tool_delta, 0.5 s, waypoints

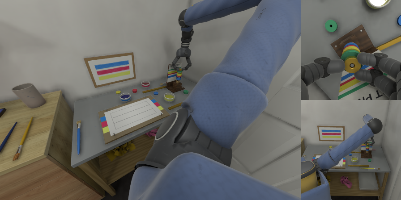R 252 316 830, -1 100 0, -99 -1 10, 17, tips 0 -21 158, 15 19 160, -15 17 159. Base. Head -63 37. Camera 504, 0 61 79, 100 0 0

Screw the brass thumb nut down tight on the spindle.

R499501499500500442507t500496500i500503500m500503500 B500500500
